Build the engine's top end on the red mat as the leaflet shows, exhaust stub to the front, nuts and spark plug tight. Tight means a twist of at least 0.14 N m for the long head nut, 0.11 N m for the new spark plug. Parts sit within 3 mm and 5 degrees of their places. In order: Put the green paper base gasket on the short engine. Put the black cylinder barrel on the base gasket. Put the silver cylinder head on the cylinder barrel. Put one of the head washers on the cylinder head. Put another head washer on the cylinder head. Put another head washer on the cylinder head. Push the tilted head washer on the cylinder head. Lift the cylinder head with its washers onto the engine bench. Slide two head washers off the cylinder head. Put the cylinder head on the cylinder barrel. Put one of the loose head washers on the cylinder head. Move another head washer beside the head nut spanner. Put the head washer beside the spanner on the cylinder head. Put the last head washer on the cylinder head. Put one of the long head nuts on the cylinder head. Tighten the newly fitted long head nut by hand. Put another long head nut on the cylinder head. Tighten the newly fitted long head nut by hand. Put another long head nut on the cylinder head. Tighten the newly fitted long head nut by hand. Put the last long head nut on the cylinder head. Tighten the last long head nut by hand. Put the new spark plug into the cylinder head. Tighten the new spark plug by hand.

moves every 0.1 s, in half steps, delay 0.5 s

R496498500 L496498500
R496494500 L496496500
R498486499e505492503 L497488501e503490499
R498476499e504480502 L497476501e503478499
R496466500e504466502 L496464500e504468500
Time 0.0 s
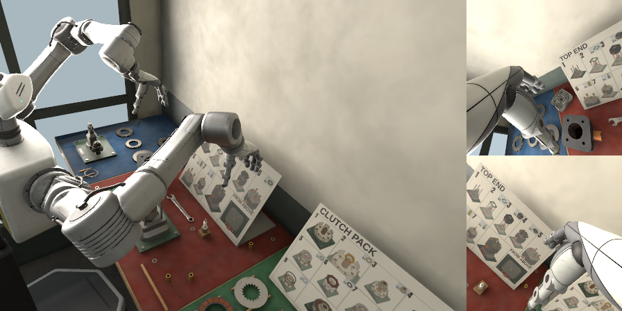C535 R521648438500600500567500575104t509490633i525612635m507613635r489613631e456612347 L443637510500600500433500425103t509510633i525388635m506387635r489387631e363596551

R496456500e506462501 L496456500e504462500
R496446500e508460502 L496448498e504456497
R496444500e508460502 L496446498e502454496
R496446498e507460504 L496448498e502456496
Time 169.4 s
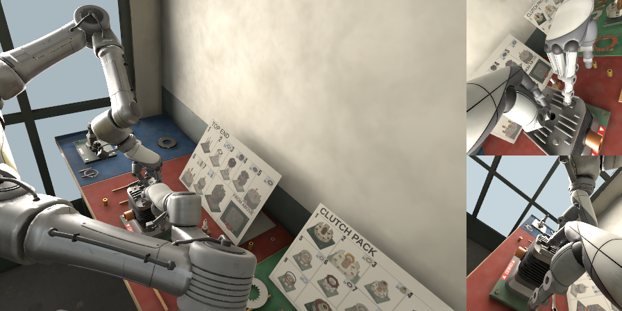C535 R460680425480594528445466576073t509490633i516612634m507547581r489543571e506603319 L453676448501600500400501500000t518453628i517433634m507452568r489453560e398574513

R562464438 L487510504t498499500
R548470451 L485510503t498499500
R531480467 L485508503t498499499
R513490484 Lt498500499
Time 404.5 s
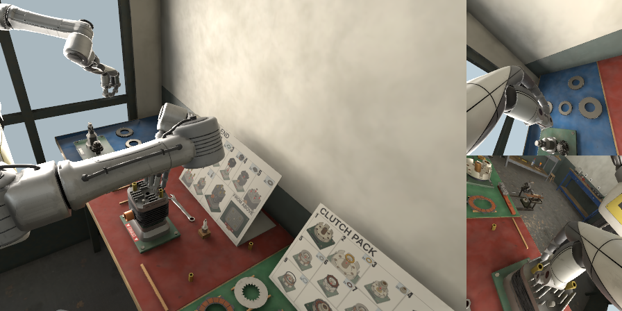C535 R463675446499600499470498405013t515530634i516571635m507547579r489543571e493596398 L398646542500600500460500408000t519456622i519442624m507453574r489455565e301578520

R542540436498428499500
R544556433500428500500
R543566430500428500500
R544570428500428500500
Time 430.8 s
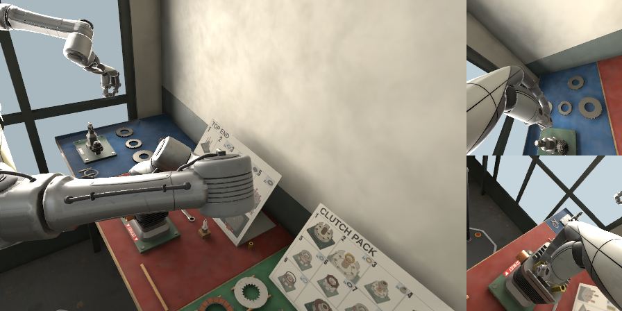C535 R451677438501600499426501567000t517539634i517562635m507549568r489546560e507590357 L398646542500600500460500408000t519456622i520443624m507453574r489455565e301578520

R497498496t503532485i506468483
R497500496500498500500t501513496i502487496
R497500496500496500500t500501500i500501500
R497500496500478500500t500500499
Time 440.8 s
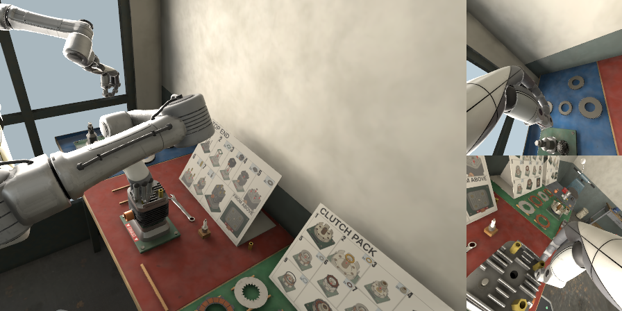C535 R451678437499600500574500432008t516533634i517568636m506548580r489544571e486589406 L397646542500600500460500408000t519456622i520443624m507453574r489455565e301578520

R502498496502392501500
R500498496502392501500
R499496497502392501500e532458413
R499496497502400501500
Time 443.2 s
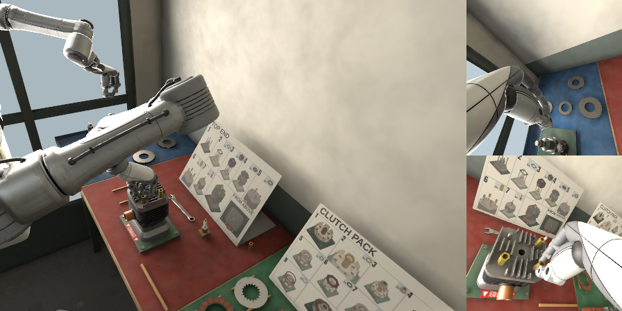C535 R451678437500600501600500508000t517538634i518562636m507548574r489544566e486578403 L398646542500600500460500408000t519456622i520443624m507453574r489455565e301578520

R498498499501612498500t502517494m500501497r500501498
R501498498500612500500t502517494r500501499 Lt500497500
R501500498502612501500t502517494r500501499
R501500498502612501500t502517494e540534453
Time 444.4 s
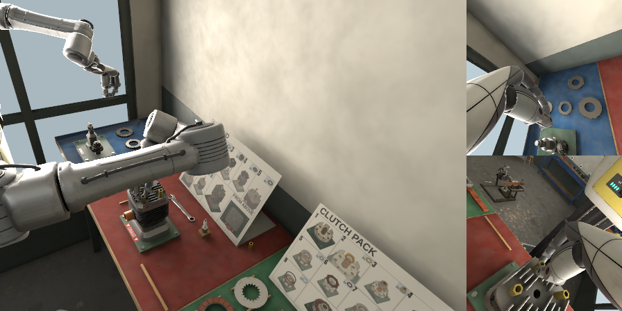C535 R450678438501600499439500421001t517539634i518562636m507549568r489546560e497597393 L398646542500600500460500408000t519455622i520442624m507453574r489455565e301577520

R500498496504568502500t502518494
Rt502518494
Rt502518494
Rt502518494i502483494
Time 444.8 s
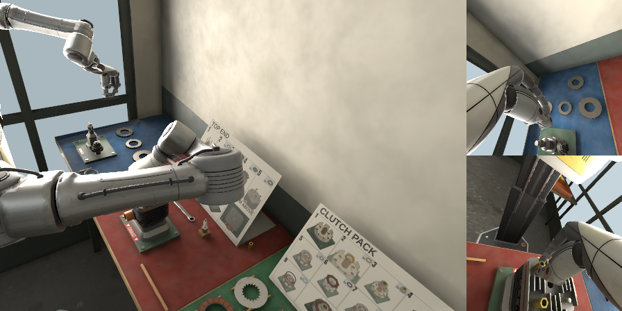C535 R451678438501600498400501499001t517538634i518562635m507549568r489546560e506599369 L398646542500600500460500408000t519455622i520442624m507453574r489455565e301577520

Rt502518494
Rt502518494
Rt502518493
R498500495t502518493 Lt500499499
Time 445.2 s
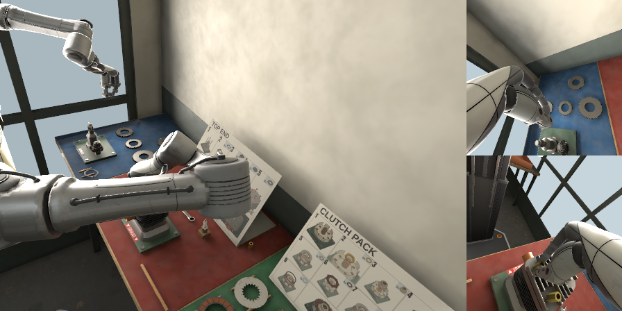C535 R451678438500600499404500529001t516538634i518562635m507549568r489546560e508596362 L397646542500600500460500408000t519455622i520442624m507453574r489455565e301578520

Rt502518494
Rt502518494
R498498495t502518494
Rt502519494
Rt501510497i501492497
Rt500500499i500500501
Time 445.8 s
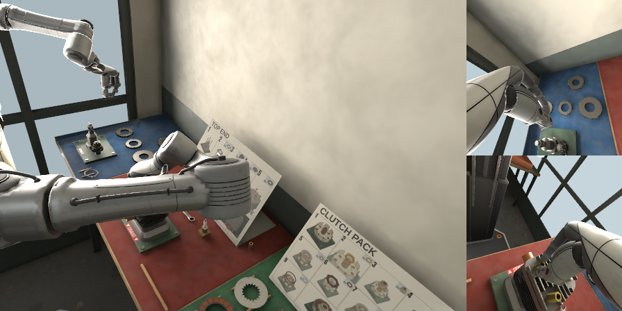C535 R451678438500600499404500529001t516538634i517562636m507549568r489546560e508596362 L398646542500600500460500408000t519456622i520442624m507453574r489455565e301578520

R498498495500486500500t500499500i500501500 Lt500498499
R498500495500464500500
R499500497500438500500t500499500i500500499
R498500499500412500500i500501500
R498498499500396500500t499496500i499505500m500500501r500500501
R498498499498390499500t499496500i499506499m500501504r500498505
R499498497499390497500m500498507r500497507
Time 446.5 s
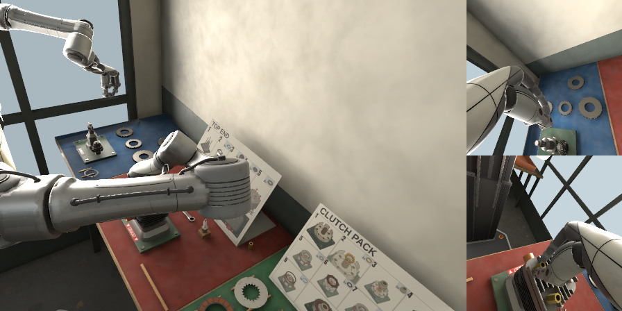C535 R451678437500600499402500517004t516536635i517563636m507549568r489546560e507598364 L398646542500600500460500408000t519456622i520442624m507453574r489455565e301578520

R499498497499388497500t500499500i500502500m500496506r500497507
R497498496499388497500t500501500m499499506r500499506
R497498496499388497500i500499500m499500505e449470581
R500498496499390497500m500501504
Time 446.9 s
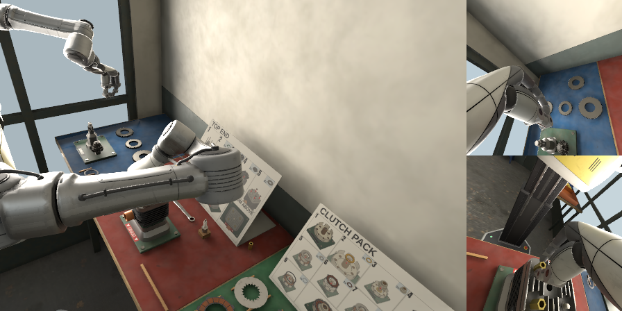C535 R451678437499600500413499451009t516532635i516567636m507549569r489546562e503601380 L398646542500600500460500408000t519456622i520443624m507453574r489455565e301578520

R500498496499390497500r500500501
R499498497499412497500m500500502r500500501
R499496497499454497500
hold
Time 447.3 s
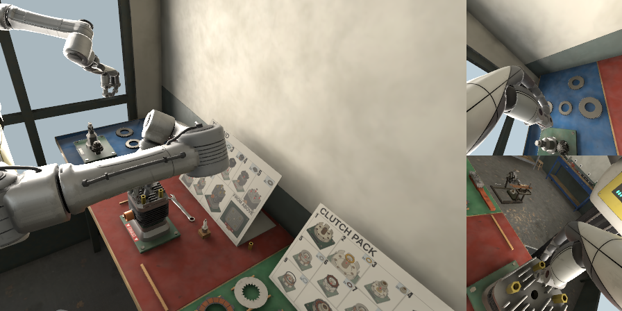C535 R450678437500600500474500403010t515532634i517570636m507547577r489543570e494597397 L398646542500600500460500408000t519456622i520443624m507453574r489455565e301578520

hold
hold
hold
Lt500498500
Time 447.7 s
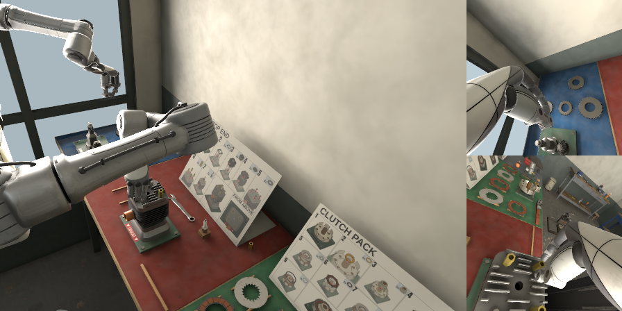C535 R450678437500600500531500405009t516532634i516569635m507547580r489543571e489592404 L397646542500600500460500408000t519456622i520443624m507453574r489455565e301578520

hold
hold
R501500498
hold
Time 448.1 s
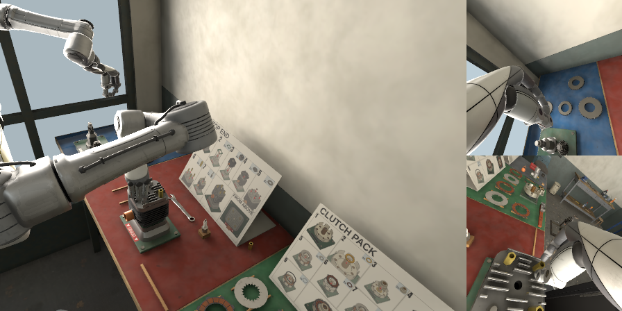C535 R451678437501600500533500406009t516532634i516569635m507546580r489543571e488592405 L398646542500600500460500408000t519456622i520443624m507453574r489455565e301578520

hold
R499496497t500502500i500499500
R500494500t501506500i500496500
hold
Rt501505500i500496500
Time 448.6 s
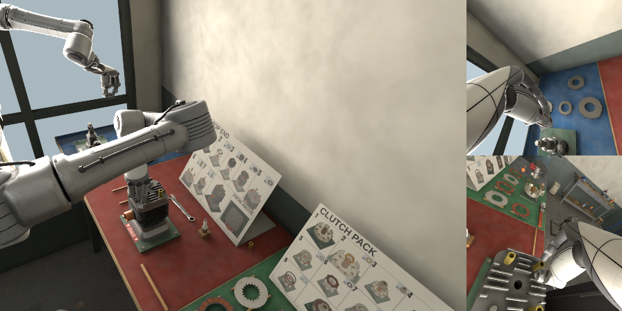C535 R451678437501600500533499406009t516532634i516569635m507546580r489543571e488592405 L398646542500600500460500408000t519456622i520442624m507453574r489455565e301578520

Rt501505500i501495500
Rt501505500i500501500
Rt501515495i502486495m500500498r500500499
Rt503529486i505471486m500500496r500500497
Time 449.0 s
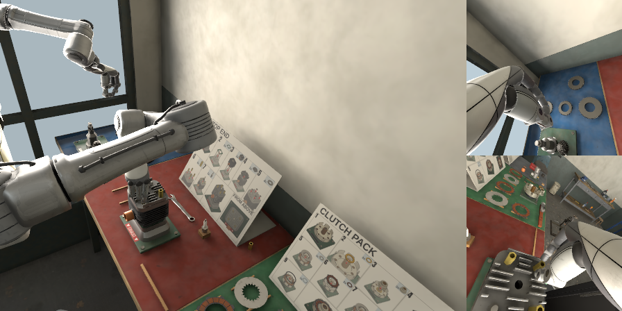C535 R451678438501600500533499406006t516534635i517568635m507546580r489543571e488591405 L398646542500600500460500408000t519456622i520442624m507453574r489455565e301578520

Rt505540477i508460477
R500498496500504500500t505539478m500500496r500500497
R500498496500518500500t505539478m500500497r500500497
R500498496500534500500t505539478m500500497r500500497
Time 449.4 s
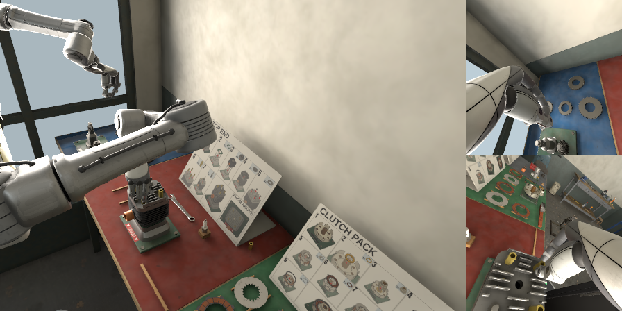C535 R451677438501600500533500406001t517539635i517565636m507547580r489543571e488591405 L398646542500600500460500408000t519456622i520442624m507453574r489455565e301578520

R500498496500544500500t505539478m500500497r500500497
R500498496502548501500t505539478m500500497r500501497 Lt501497499
R500498496502548501500t505539478m500500497r500501497
R500498496500548500500t505539478m500500497r500501497
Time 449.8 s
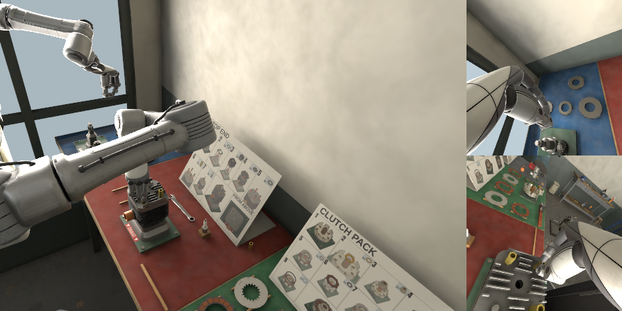C535 R451678438501600500531499405000t517541634i518563635m507547576r489543568e488592405 L397646542500600500460500408000t519456622i520442624m507453574r489455565e301578520

R500498496501546498500t505539478m500500497r500501498
R500498496503544499500t505540478m500501498r500501498 Lt500498499
R500498496502530501500t506540478m500501498r500502499
Rt506540478m500501499
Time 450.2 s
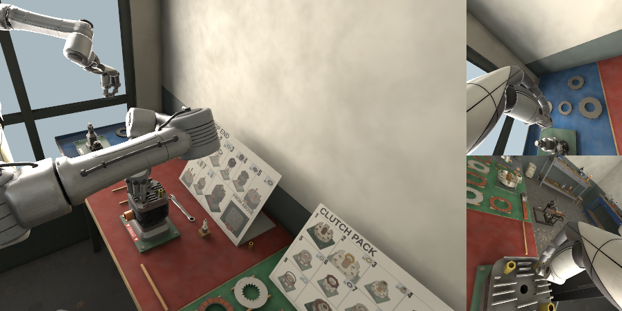C535 R451678438501600500500500400000t517541634i518563635m507547572r489544564e490594402 L398646542500600500460500408000t519455622i520442624m507453574r489455565e301578520

Rt506540478i507462478m500501499
Rt506540478
R497498496500504500500t506540478
R497498496500518500500t506540478
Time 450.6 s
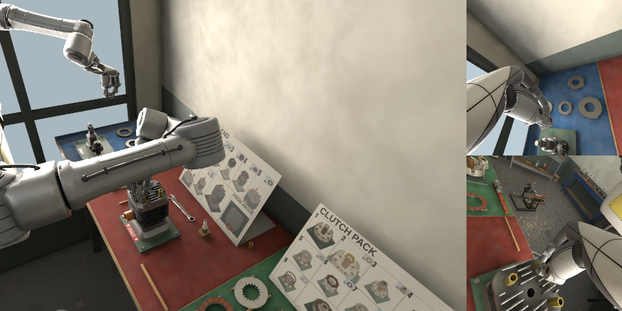C535 R451678438501600500470500405000t517540634i518563635m507548569r489545561e494597398 L398646542500600500460500408000t519455622i520442624m507453574r489455565e301578520

R500498496500532500500t506540478
R500498496500528500500t506540478
Rt506540477
R497498496t506540477
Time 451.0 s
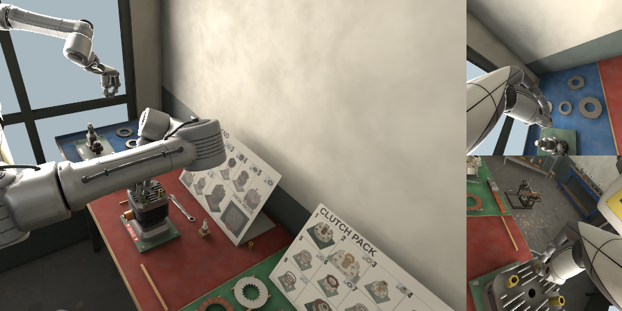C535 R451678438501600500468500405000t517540634i518563635m507549567r489547561e494597396 L398646542500600500460500408000t519455622i520442624m507453574r489455565e301578520

Rt506541477
Rt506541478
R497496496502512501500t506541478
R497496496502522501500t506541478
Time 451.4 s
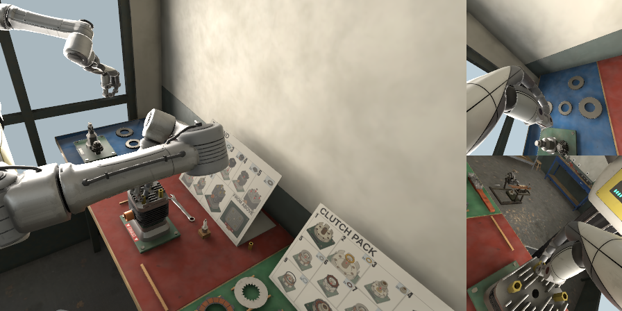C535 R451678438501600499453500412000t517540634i518563635m507549567r489547561e496598394 L398646542500600500460500408000t519455622i520442624m507453574r489455565e301578520

R499498497500520500500t507541477
R499498497t507541478i507463479
Rt507541477
Rt507541477
Rt507541477
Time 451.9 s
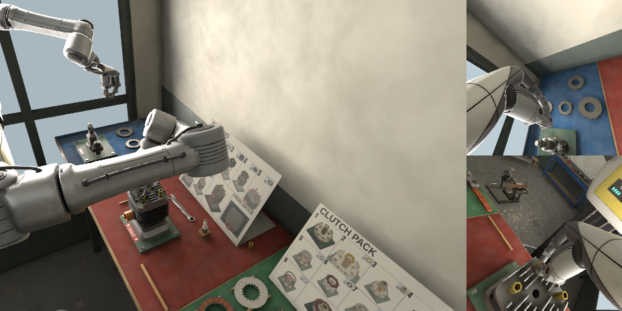C535 R451678438501600500449500414000t517540634i518563635m507549567r489547561e496599393 L398646542500600500460500408000t519455622i520442624m507453574r489455565e301578520

R497498496500512500500t507541477
R497498496500520500500t507541477
R497498496502516501500t507541477 Lt500499499
Rt507541477
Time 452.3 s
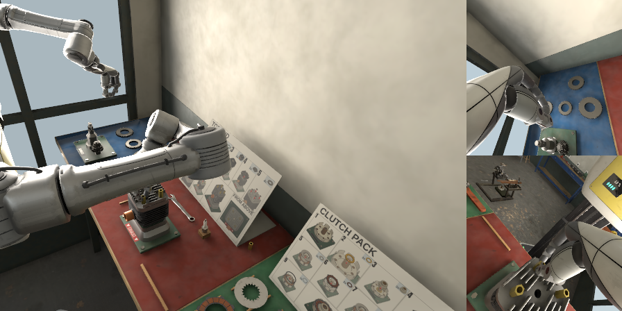C535 R451678438501600499445500417000t517540634i518563635m507549567r489547561e497599392 L398646542500600500460500408000t519455622i520442624m507453574r489455565e301578520

Rt508542477
Rt508542477
R497498496500500500500t508542477
Rt508542477
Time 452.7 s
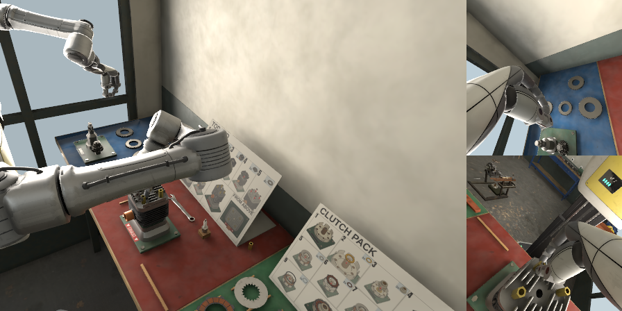C535 R451678438501600499438500422000t517539634i518563635m507549567r489547561e498599390 L398646542500600500460500408000t519455622i520442624m507453574r489455565e301578520

Lt500498500
R496498498
Rt507536481i506468483
Rt503516495i502486495
Rt500498500i501501500
Ri500501500
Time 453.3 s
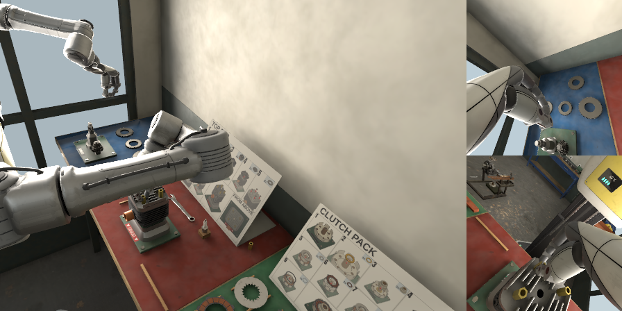C535 R451678437501600499438500422000t517540634i518562635m507549567r489547561e498599390 L398646542500600500460500408000t519456622i520443624m507453574r489455565e301578520

Rt500498500i500501500
Ri500501500
Rt500499500i500502500
Rt499495500i499506500m500500502r500499502
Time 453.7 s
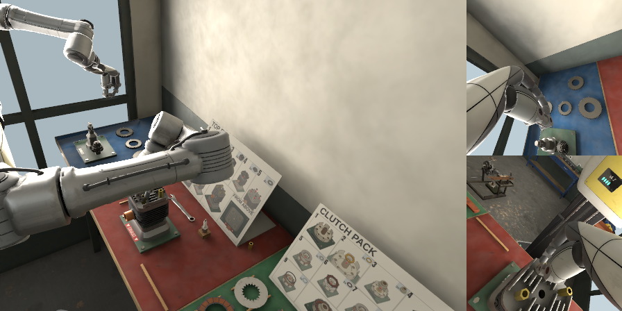C535 R452678437501600499437500422000t517540634i518562635m507549567r489547561e499599389 L398646542500600500460500409000t519456622i520443624m507453574r489455565e301578520

Rt498492500i498509500m500499505r500498505
Rt499494500i498506500m500497506r500499506
Rt500498500i499502500m500500506r500499506
Ri500498500m500500503r500499505
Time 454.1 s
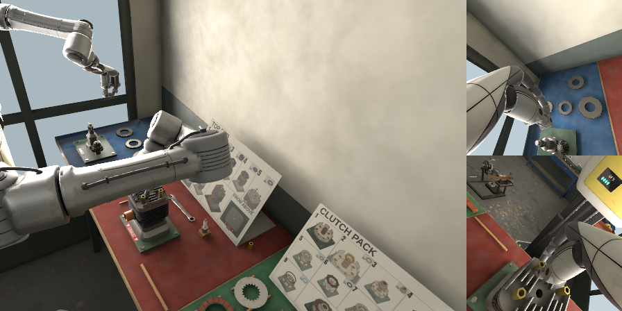C535 R451677438501600499438500422004t516536634i518565635m507549567r489547561e498600390 L397646542500600500460500408000t519456622i520443624m507453574r489455565e301578520

Rm500500502r500499504 Lt500498499
R502486496500498500500i500498500m500500502r500499503
R504472497500494500500m500500502
R522462496500472500500m500500502
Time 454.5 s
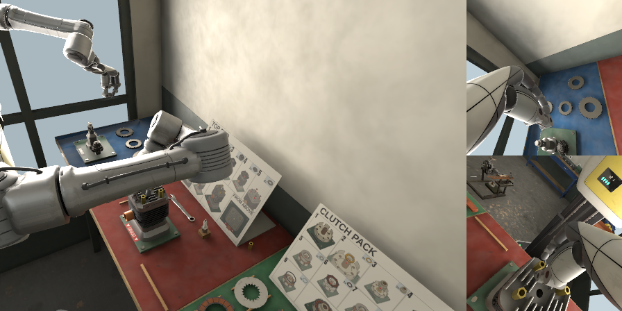C535 R451678438500600499438500422014t515529634i516573635m507547573r489545566e498600390 L398646542500600500460500408000t519456622i520443624m507453574r489455565e301578520

R546462495500446500500m500500502
R564468495500430500500m500500502
R566478494501426498500m499500502
R569486493501424498500m499500502e488460510
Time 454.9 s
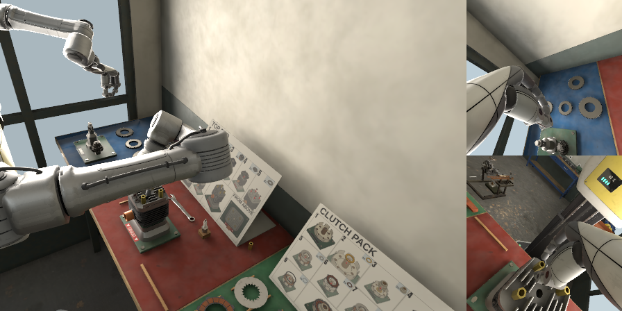C535 R451676438500600499438500421013t515530634i517572635m507547576r489544571e498598390 L398646542500600500460500408000t519456622i520443624m507453574r489455565e301578520

R572492492499422497500e484444510
R579506491499422497500e487452502 Lt500498499
R586522491499424497500
R593538490499424497500
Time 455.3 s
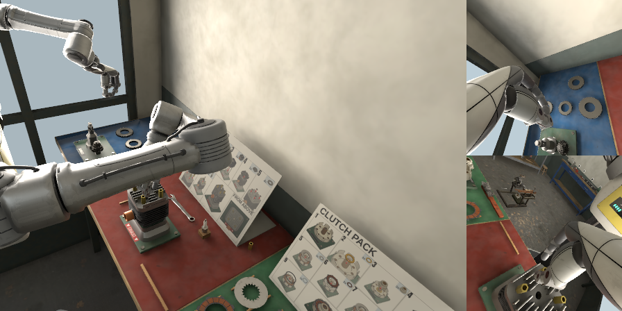C535 R461669437500600500472500404013t515530634i516571635m507547578r489543571e497592391 L398646542500600500460500408000t519456622i520443624m507453574r489455565e301578520

R598548490501424498500
R599554491501422498500
R599556491501422498500
R598556490501422498500e526522450
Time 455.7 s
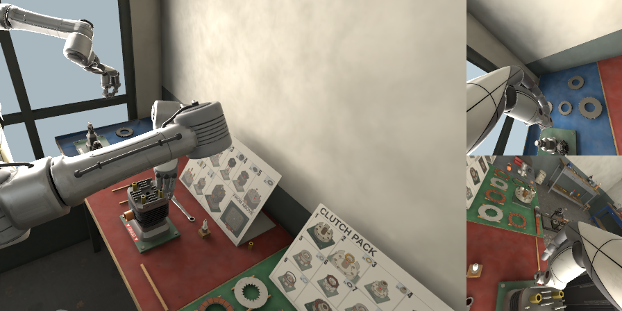C535 R476669436500600501527501404013t515530634i517571635m506547580r489543571e496583390 L397646542500600500460500408000t519456622i520443624m507453574r489455565e301578520

R598554490502424496500
R599556488502424496500
R600556489503422499500
R599556491503422499500
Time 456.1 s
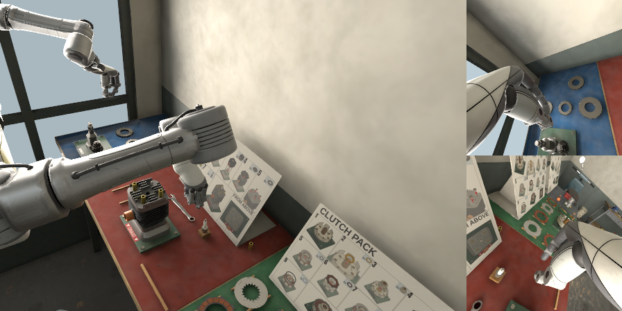C535 R494678435499600500568501426013t515530634i517571635m506547580r489543571e498584385 L398646542500600500460500408000t519456622i520443624m507453574r489455565e301578520

R598556490503424499500
R589554490504432497500
R575554490504442497500
R551546493503458499500
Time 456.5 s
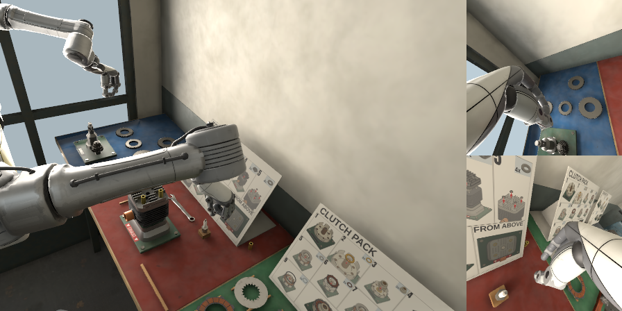C535 R514690434500600499596500472013t515530634i517571635m506547580r489543571e504588373 L398646542500600500460500408000t519456622i520443624m507453574r489455565e301578520

R532534494503474499500
R513518496
R505508496503496499500
R499500497
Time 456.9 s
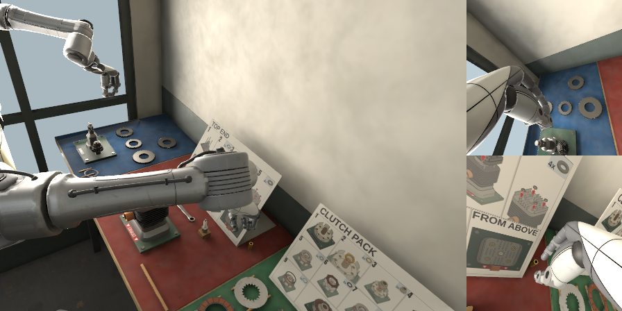C535 R536703433499600499596501529013t515530634i517571635m506547580r489543571e508595360 L398646542500600500460500408000t519456622i520443624m507453574r489455565e301578520

hold
hold
R500502496500488500500
R505504491500474500500e500498491
